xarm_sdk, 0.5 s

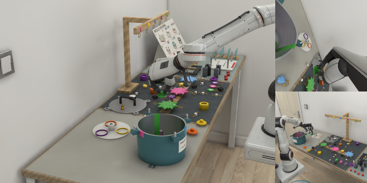R 559 176 179, 19 -54 -82, 97 25 6, 0, tips 21 51 176, 22 83 178, 10 62 94, -14 59 85, -31 58 77. Base. Camera -49 1576 790, 43 -82 -37, -89 -45 -3
arm.set_servo_cartesian([559.3, 176.4, 179.3, 176.1, 34.7, 102.4])
arm.set_gripper_position(0)
arm.move_thumb(21.4, 51.5, 176.3)
arm.move_index(22.4, 82.5, 177.9)
arm.move_middle(9.6, 62.3, 94.5)
arm.move_ring(-14.4, 59.3, 84.5)
arm.move_little(-30.6, 57.9, 76.5)
base.move(0.0, 0.0, 0.0)

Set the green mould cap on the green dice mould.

arm.set_servo_cartesian([510.5, 311.2, 188.6, 177.0, 33.9, 118.4])
arm.move_thumb(21.5, 55.5, 175.3)
arm.move_index(23.3, 79.4, 176.9)
arm.move_middle(9.5, 62.2, 94.2)
arm.move_ring(-14.8, 59.7, 84.4)
arm.move_little(-29.9, 57.8, 76.3)
base.move(0.1, 0.1, 0.0)
